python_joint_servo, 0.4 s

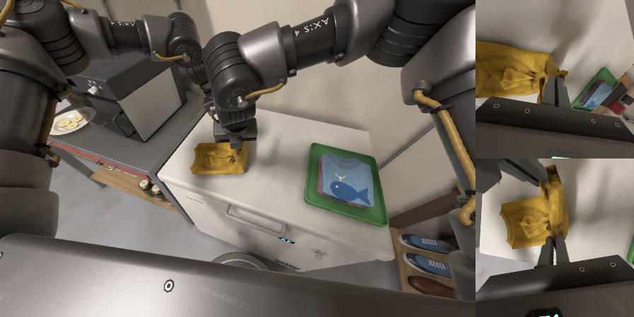R joints 119 -9 -104 104 -71 4 13, 473 58 145, 34 3 -94, 17 -98 4, 7. L joints 112 22 -111 92 -52 22 -3, 584 81 145, 7 -39 -92, 16 -90 40, 4. Torso joints 709. Base. Camera 125 9 523, 61 8 -79, 13 -99 0
right.servo_j([2.078, -0.160, -1.819, 1.817, -1.245, 0.073, 0.225])
right.gripper.move(0.007)
left.servo_j([1.948, 0.392, -1.936, 1.612, -0.904, 0.389, -0.045])
left.gripper.move(0.004)
torso.move(0.709)
base.move(0.000, 0.000, 0.000)

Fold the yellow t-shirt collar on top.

right.servo_j([2.077, -0.085, -1.825, 1.899, -1.270, 0.060, 0.298])
right.gripper.move(0.006)
left.servo_j([1.929, 0.285, -1.921, 1.515, -0.898, 0.428, -0.082])
left.gripper.move(0.000)
base.move(0.000, 0.000, 0.071)
